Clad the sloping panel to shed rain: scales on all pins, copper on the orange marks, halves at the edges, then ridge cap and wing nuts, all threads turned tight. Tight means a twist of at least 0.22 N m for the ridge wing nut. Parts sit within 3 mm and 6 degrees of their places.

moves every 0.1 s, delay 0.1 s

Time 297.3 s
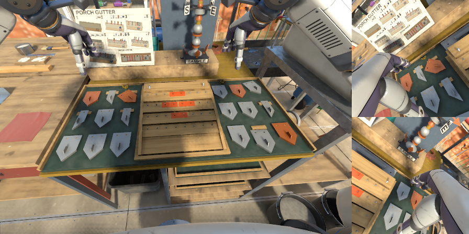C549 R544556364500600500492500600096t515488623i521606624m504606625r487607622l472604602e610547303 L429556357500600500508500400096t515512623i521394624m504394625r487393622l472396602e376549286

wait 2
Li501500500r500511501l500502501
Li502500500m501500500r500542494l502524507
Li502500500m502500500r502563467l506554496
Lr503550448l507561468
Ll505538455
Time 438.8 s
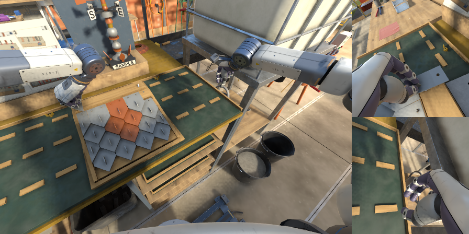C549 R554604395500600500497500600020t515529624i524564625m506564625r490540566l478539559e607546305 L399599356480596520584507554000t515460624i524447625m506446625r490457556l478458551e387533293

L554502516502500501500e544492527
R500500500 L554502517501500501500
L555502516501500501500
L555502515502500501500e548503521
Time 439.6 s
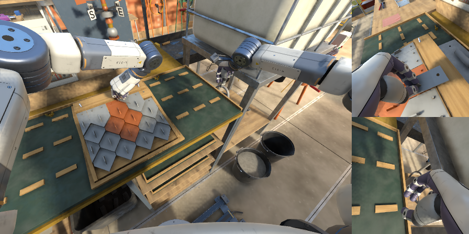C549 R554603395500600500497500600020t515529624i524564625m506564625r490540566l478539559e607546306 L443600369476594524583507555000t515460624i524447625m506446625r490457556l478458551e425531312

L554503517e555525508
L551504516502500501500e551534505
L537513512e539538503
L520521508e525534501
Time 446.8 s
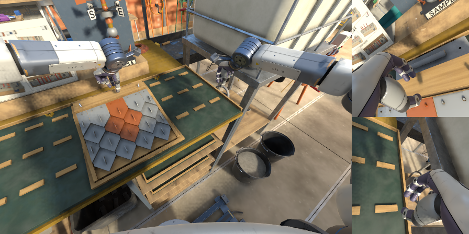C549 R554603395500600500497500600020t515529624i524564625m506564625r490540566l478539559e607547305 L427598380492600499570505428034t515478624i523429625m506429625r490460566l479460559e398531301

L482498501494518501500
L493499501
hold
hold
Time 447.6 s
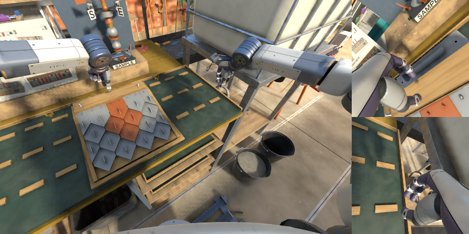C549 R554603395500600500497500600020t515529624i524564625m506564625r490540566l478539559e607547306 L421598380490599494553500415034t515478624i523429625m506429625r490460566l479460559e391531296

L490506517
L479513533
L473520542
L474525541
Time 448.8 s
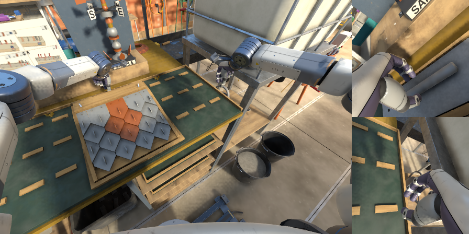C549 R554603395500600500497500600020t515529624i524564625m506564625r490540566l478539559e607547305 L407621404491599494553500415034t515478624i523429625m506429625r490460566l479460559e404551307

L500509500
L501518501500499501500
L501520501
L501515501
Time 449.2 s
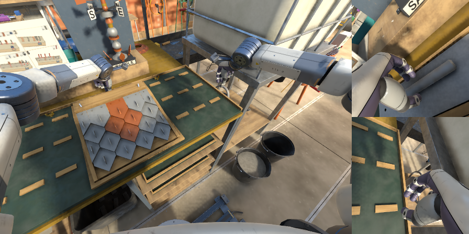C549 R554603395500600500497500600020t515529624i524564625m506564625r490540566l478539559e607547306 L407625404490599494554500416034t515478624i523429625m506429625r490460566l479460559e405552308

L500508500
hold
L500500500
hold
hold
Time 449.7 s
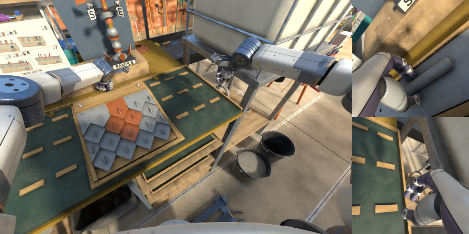C549 R554603395500600500497500600020t515529624i524564625m506564625r490540566l478539559e607547306 L407628404490599494554500416034t515478624i523429625m506429625r490460566l479460559e407555308

L500501500t500495500i500505500m500505500
L500502500
L500502500t500495500i500505500m500505500
Lt500496500i500505500m500505500
Lt499496500i500505500m500505500
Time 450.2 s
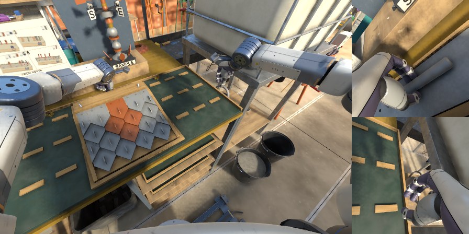C549 R554603395500600500497500600020t515529624i524564625m506564625r490540566l478539559e607547306 L407628404490599494554501416025t516473624i523433625m506433625r490460566l479460559e407555308

Lt499496500i500505500m500505500
Lt500501500i500505500m500501500
Lt501493498i500503499m500503498
Lt502480493i499508497m500509496r500500497l500500498
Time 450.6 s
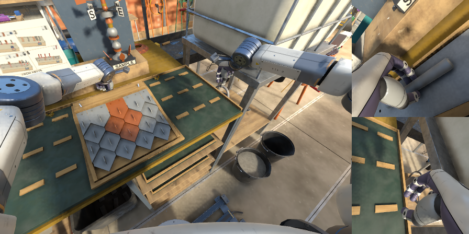C549 R554603395500600500497500600020t515529624i524564625m506564625r490540566l478539559e607547306 L407628404490599494554501416020t515472625i524438626m506437626r490460566l479460559e407555309

Lt503468487i498513494m499514493
Lt504467486i498515494m499515493r500500497l501500497
Li498516494r500500497
Lr500500497l501500498
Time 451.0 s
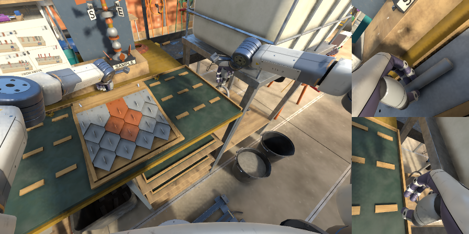C549 R554603395500600500497500600020t515529624i524564625m506564625r490540566l478539559e607547306 L407628404490599494554501416016t515469624i524439625m506438625r490460563l479460557e407555309

Lr500500497l500500498
Lr500500497l500500498
L500500500
L500492500r500499497l500499498
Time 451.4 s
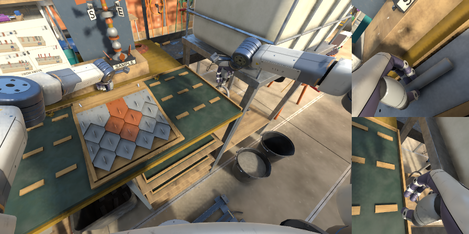C549 R554603395500600500497500600020t515529624i524564625m506564625r490540566l478539559e607547306 L407628404490599494554500416016t515469624i525439625m506438625r491460559l479460554e407555309

L500482500
L500464501
L500450500t503468486i496516494r499499499l500499499
L501443499
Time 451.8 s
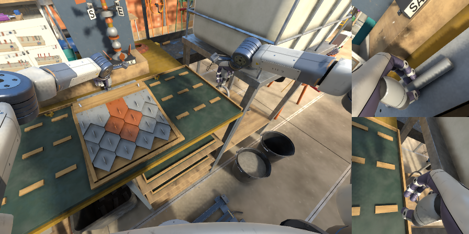C549 R554604395500600500497500600020t515529624i524564625m506564625r490540566l478539559e607547305 L407620404490599494554500416016t516469624i525439625m506438625r491459557l479459552e406551307

L502445497
L507451490r500498499
L513460480
L519475469e480474483
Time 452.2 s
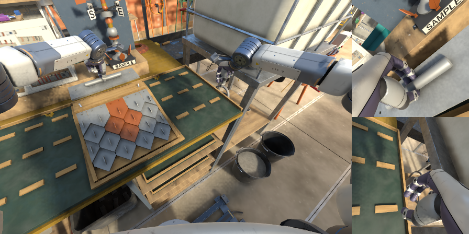C549 R554603395500600500497500600020t515529624i524564625m506564625r490540566l478539559e607547305 L409600402490599494554501416016t516469624i523438625m506439625r490458556l478458552e402540305

L524488460e479479482
L527497456e480484482
L527500457e483490485
L522507466e490494491
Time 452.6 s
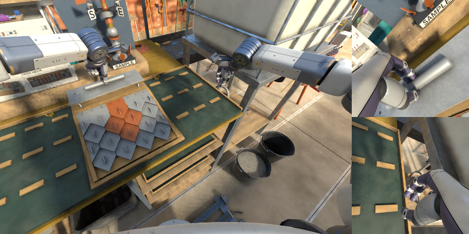C549 R554603395500600500497500600020t515529624i524564625m506564625r490540566l478539559e607547305 L418596386490599495554501416016t516469624i523438625m506439625r490457556l478458551e394532298

L516512476
L508510488
hold
hold
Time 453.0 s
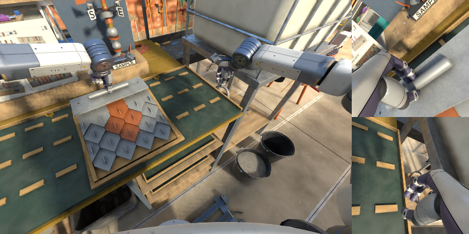C549 R554604395500600500497500600020t515529624i524564625m506564625r490540566l478539559e607547305 L423600378490599494554501416016t516469624i523438625m506439625r490457556l478458551e391531296

hold
hold
hold
L500499500499502499500
L500500501498503499500
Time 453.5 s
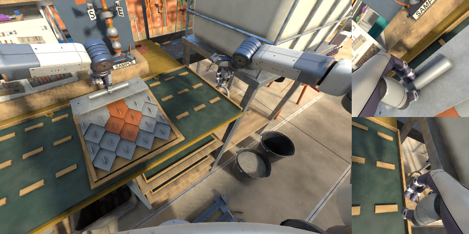C549 R554604395500600500497500600020t515529624i524564625m506564625r490540566l478539559e607547305 L423600378490599494554500416016t516469624i523438625m506439625r490457556l478458551e391531296

L499501501499503499500
L500502500
L500503499
L501504499
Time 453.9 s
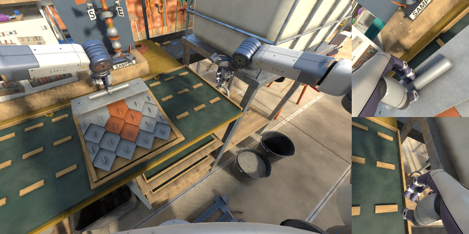C549 R554604395500600500497500600020t515529624i524564625m506564625r490540566l478539559e607547305 L423601378491599493551499414016t516469624i523438625m506439625r490457556l478458551e390532296

L501504499
L501504500
L500505500
L500505500
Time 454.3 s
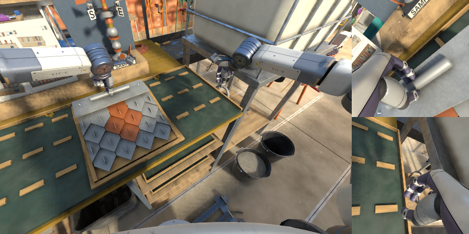C549 R554604395500600500497500600020t515529624i524564625m506564625r490540566l478539559e607547305 L423604378491599493551499414016t516469624i523438625m506439625r490457556l478458551e390533296

L500504499t502468486m500514494l500500499
L501503499
hold
hold
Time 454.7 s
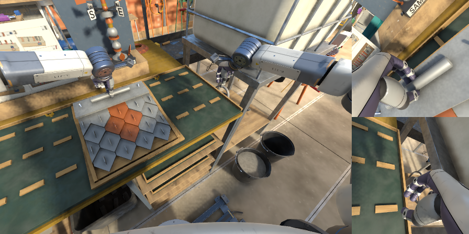C549 R554604395500600500497500600020t515529624i524564625m506564625r490540566l478539559e607547305 L423606378491599493551499414016t516469624i523438625m507439625r490457556l478458551e390534296

hold
L500487500
L500476500
L500477500
hold
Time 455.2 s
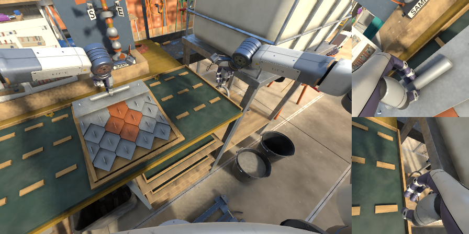C549 R554604395500600500497500600020t515529624i524564625m506564625r490540566l478539559e607547305 L423601378491599493551499414016t516469624i523438625m507439625r490457556l478458551e390532295

L501496499
hold
hold
hold
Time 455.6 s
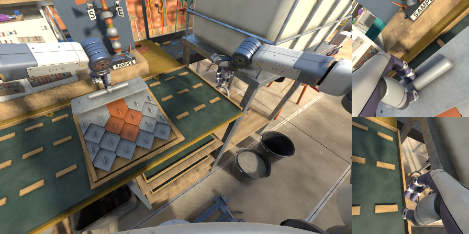C549 R554604395500600500497500600020t515529624i524564625m506564625r490540566l478539559e607547305 L423600378491599493551499414016t515469624i523438625m507439625r490457556l478458551e390532295

hold
hold
hold
L500500500500499501500
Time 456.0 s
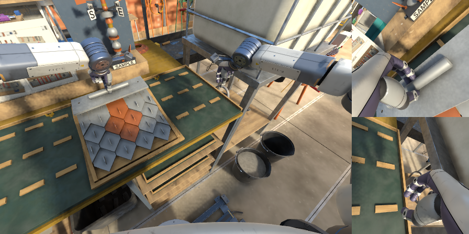C549 R554604395500600500497500600020t515529624i524564625m506564625r490540566l478539559e607547305 L423600378491599493551499414016t515469624i523438625m507439625r490457556l478458551e390532295

L500501500500498502500
L500502500501498503500
L500502500501499503500
L500502499
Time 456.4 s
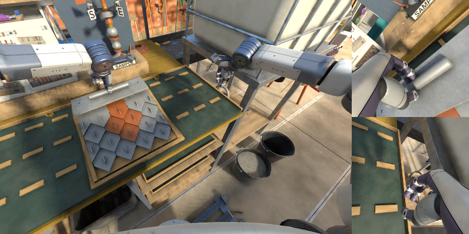C549 R554604395500600500497500600020t515529624i524564625m506564625r490540566l478539559e607547305 L423601378488599494553501415016t515469624i523438625m507439625r490457556l478458551e391532296

L500502499
L500503499
L500504500
L501504500
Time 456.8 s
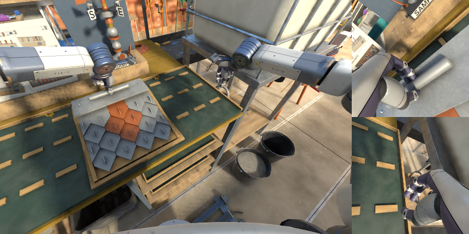C549 R554604395500600500497500600020t515529624i524564625m506564625r490540566l478539559e607547305 L423603378487599494553502415016t515469624i523438625m507439625r490457556l478458551e391532297

L501504500
L501505500
L500505500
L500504499
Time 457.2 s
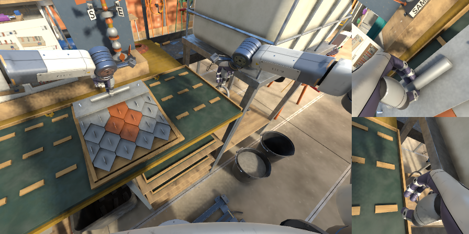C549 R554604395500600500497500600020t515529624i524564625m506564625r490540566l478539559e607547305 L423605378487599494553502415016t515469624i523438625m507439625r490457556l478458551e392534297

L500503499
L500503499
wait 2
L500499500
hold
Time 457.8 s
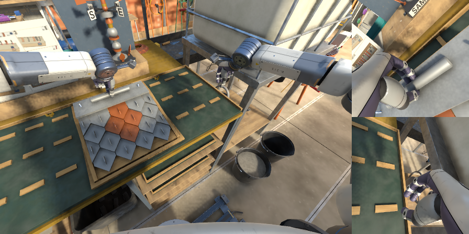C549 R554604395500600500497500600020t515529624i524564625m506564625r490540566l478539559e607547306 L423606379487599494553502415016t515469624i523438625m507438625r490457556l478458551e391534298

hold
L500499500
L500498500
hold
hold
hold
Lt503468487m498515493
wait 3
L500500500t503474490i499513495m499512495
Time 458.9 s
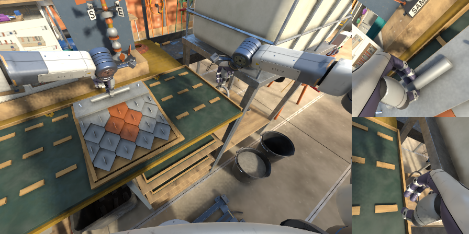C549 R554604395500600500497500600020t515529624i524564625m506564625r490540566l478539559e607547305 L423606378487599494553502415016t515469624i523438625m507439625r490457556l478458551e392534297

L500502499t501490497i500505498m499505498
L500504499t500501500i500499500m500499500
Lt500503500i499497500m500497500
L500504499t500505500i499495500m500495500
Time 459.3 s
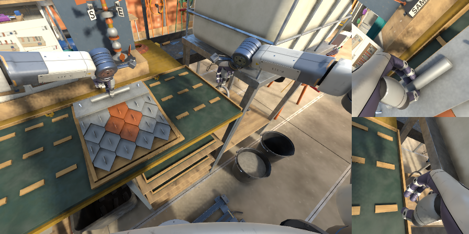C549 R554604395500600500497500600020t515529624i524564625m506564625r490540566l478539559e607547306 L423606379487599494553502415018t515470624i524437625m506437625r490457556l478458551e391534298

Lt500509500i500490500m500491500r500500503l500501501
Lt500509500i500489500m500493500r500501504l501502505
Lt500509500i501490500r500504505l500501504
Li501494500r500502505l501501506
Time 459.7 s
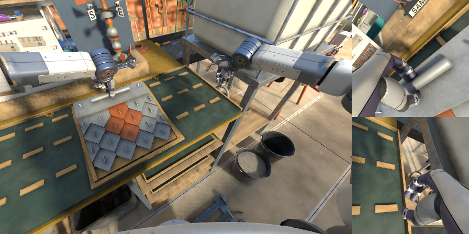C549 R554604395500600500497500600020t515529624i524564625m506564625r490540566l478539559e607547306 L423606379487599494553502415035t515477624i523427625m506429625r490458559l478460554e391534298

Lr500500504
L500502500t501499500m500501499r500500504l501501504
L500495500t501487499i500505500m500506499r500500501l500500501
L500486500t502475495i499511499m500511497r500500498l500499498
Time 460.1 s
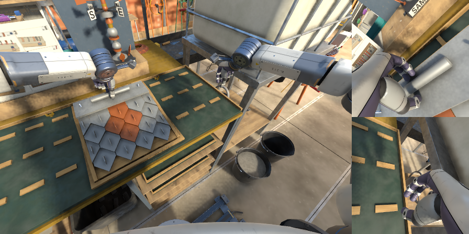C549 R554604395500600500497500600020t515529624i524564625m506564625r490540566l478539559e607547306 L423606379487599494553502415039t515480624i524424625m506428625r490459564l479461558e391534298

L500476500t503468490i498516497m499514495l501500497
L500472499t499510502i500499501m500494502r500500502l500500501
L500480499r500500502l500500502
L500491500m501489503r500500502l500500502
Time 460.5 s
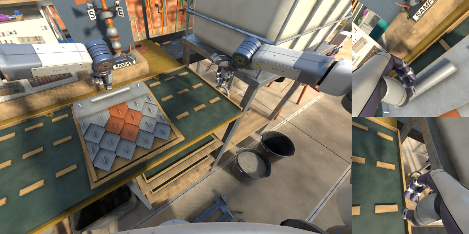C549 R554604395500600500497500600020t515529624i524564625m506564625r490540566l478539559e607547305 L423598378487599494553502415003t517456619i522436624m506439622r490460563l479461557e391531296

Lt500508501m500497500r500500501l500500501
hold
hold
Lt500501500i500499500
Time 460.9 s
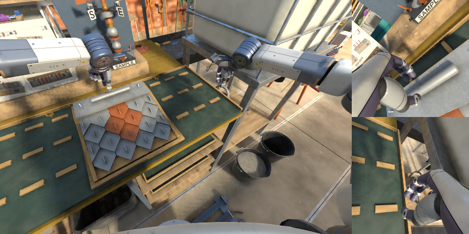C549 R554604395500600500497500600020t515529624i524564625m506564625r490540566l478539559e607547305 L423596378487599494553502415034t515477624i523428626m506429625r490460566l478461559e391530296

Lt500507501i499491501m499509495
Lt500519502i496479502m499521480
Lt500528500i495473499m500527461
Lt500526498i494477496m501518461
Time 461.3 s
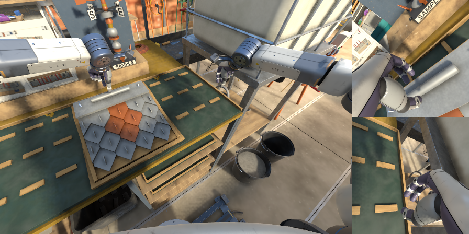C549 R554604395500600500497500600020t515529624i524564625m506564625r490540566l478539559e607547306 L423596378487599494553502415047t515490626i521412628m505445611r490460566l478461559e391530296

Lt500516497i495487496m501505473
Lt500508498m501500488
Lm500500495
Lm500500498
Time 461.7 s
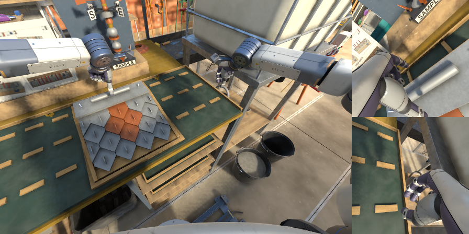C549 R554604395500600500497500600020t515529624i524564625m506564625r490540566l478539559e607547306 L423596378487599494553502415071t515512623i515395624m506456576r490460566l478461559e391530296

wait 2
Ri500501500
Rt500493501i499510502m500495496
Rt500479502i498524502m499483481
Rt500468501i495531500m499479463
Rt500468498i492530497m500486461
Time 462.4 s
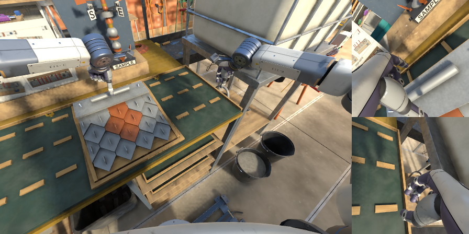C549 R554604395500600500497500600029t515522626i523576627m506556618r490540566l478539559e607547306 L423596378487599494553502415072t515512623i515395624m506456575r490460566l478461559e391530296

Rt500478496m501497475
Rm501500489
Rm500500495
Rm500501495
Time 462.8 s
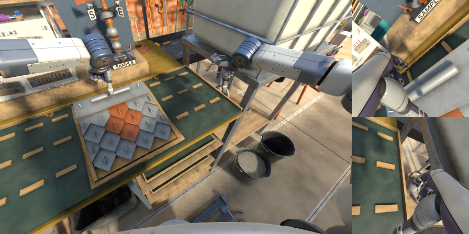C549 R554604395500600500497500600069t515490623i516605624m506543579r490540566l478539559e607547306 L423596378487599494553502415072t515512623i515395624m506456575r490460566l478461559e391530296

hold
hold
Rt500514502i499485502 L477500496501496499500t500492502i500514502
Rt500518502i499482502 L454500493501492498500t500488502i500518502
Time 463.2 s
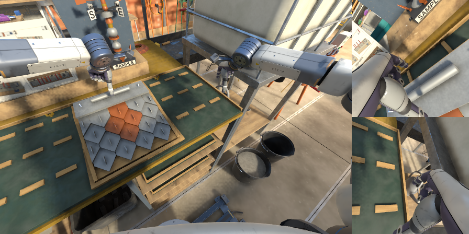C549 R554604395500600500497500600071t515488623i516605624m506544574r490540566l478539559e607547306 L423596378487599494553502415072t515512623i515395624m506456575r490460566l478461559e391530296

Ri500485501 L439501490501490498500t500485501i500515501
Rt500511500i500489500 L439501490502490498500t500489500i500512500
Rt500511500i500489500 L440501490502490498500t500491499i500511500
Rt500512500i500488500 L441501491502490498500t500489500i500512500e479503476
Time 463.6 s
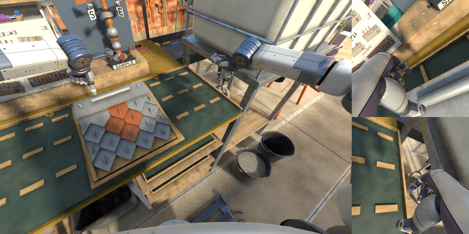C549 R554603395500600500497500600043t515506625i515586625m506544574r490540566l478539559e607547306 L402596375490599494563502422047t515497625i515414625m506456575r490460566l478461559e381532288

Rt500511500i500488500 L442504491501490498500t500489500i500512500
Rt500509500i500487500 L442507491502490498500t500489500i500512500
Rt500509500i500488500 L443515491502490498500t500491500i500512500
Rt500510500i500494500 L446522491502491498500t500491500i500506500
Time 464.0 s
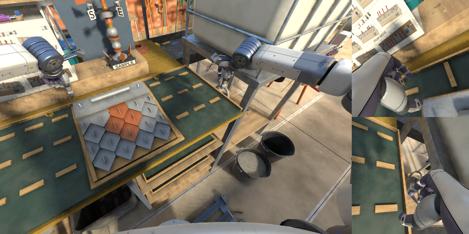C549 R553604395500600500497500600022t515520625i515570626m506544574r490540566l478539559e607547306 L379598372494600496573501432026t515484625i515429626m506456575r490460566l478461559e373534278

Rt500502499i500496499 L448527492502491498500t500490500i500505500
Rt501507498i502490498m500500499r500500499l501500499 L449529492502491499500i500502500
Rt500502499i500497499m500500501r500501500l501500500 L449529492502491499500t500493498i501510497m500500499
Rt501508498i501494498m500500499r500500499l500500499 L450529492502492499500t500496500i500501500
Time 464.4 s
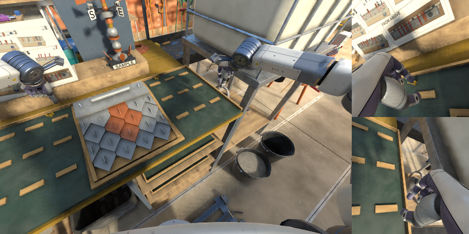C549 R554603395500600500497500600010t515527624i516561625m506544574r490540566l479539559e607547306 L357608368498600498581500442012t515473625i515437626m506456575r490460566l478461559e369541274

Rt501512497i501491497m500500497r500500497l500500498 L456530493502493499500t500492498i501507498m500500499
Rt501514496i502488496r500500497l501500497 L466529494501494499500t501484495i502514495m500500497r500500497l501500498
Rt501510497m500500497r500500497l501501497 L481519497t500500501i500496501m500500501r500500501l501500500
Rt499492503i498511503m500500502r500500502l500500502 L493507499r500500501l500500501
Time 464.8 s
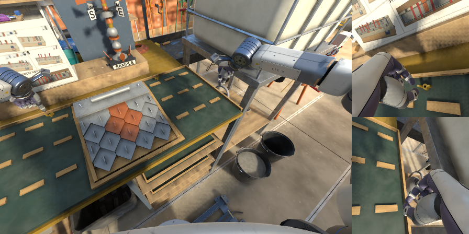C549 R554603395500600500497500600000t516539621i517551622m506544571r490540563l479539557e607547306 L340620366500600499587500450000t515463622i517447623m506456573r490460565l479461559e368547273

Rt499492503r500500502l500500503 Lm500500502
Rl500500503
Rm500500502r500500502 Lt500501500i499499500
Rl500500501
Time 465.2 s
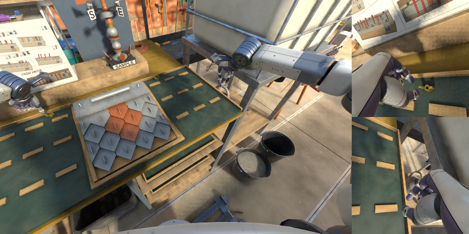C549 R553603395500600500497500600005t515532624i516561625m506544573r490540565l479539559e607547306 L338621365500600500587500451006t515468625i516438626m506456575r490460566l478461560e368548274

L500502501
L501507502501500500500
L502513503
L501514503
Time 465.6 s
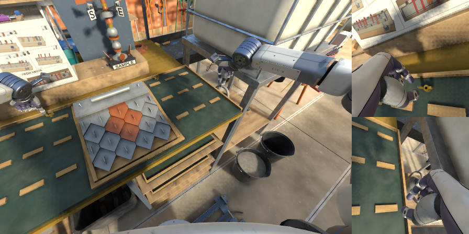C549 R554603395500600500497500600006t515532624i515562625m506544575r490540566l479539560e607547306 L338623366500600500587500451006t515468625i515438626m506456575r490460566l478461560e368548274

L501512502e504501506
L500509500
L500507500
L500505499
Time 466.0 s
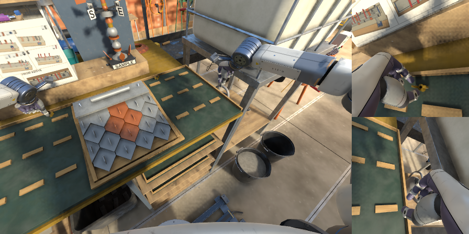C549 R554603395500600500497500600006t515532624i515562625m506544575r490540566l479539560e607547305 L338627366500600501587500451006t515468625i515438626m506456575r490460566l478461560e369549276

hold
hold
hold
L500501500500501500500t500494500i501505500
hold
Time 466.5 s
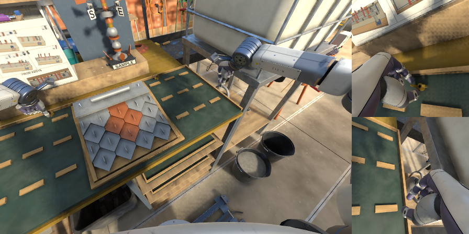C549 R554603395500600500497500600006t515532624i515562625m506544575r490540566l479539560e607547305 L338629366500600500587500451006t515468625i515438626m506456575r490460566l478461560e369550276

L499501500t500494500i501506500
Lt500495500i501506500
Lt500495500i501506500
Lt500498499i500504499
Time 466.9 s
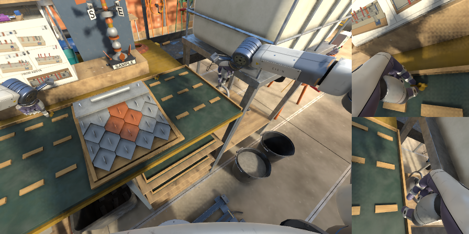C549 R554603395500600500497500600006t515532624i515562625m506544575r490540566l479539560e607547306 L338629366500600501587500450000t515462625i516444626m506456575r490460566l478461560e369550276

Lt501493497i501507497m500500499r500500499l501500499
Lt502488495i502512495m500500497r500500497l501500497
Lt502483494i502511495
L500499500i502509495m500500497r500500497l501500497
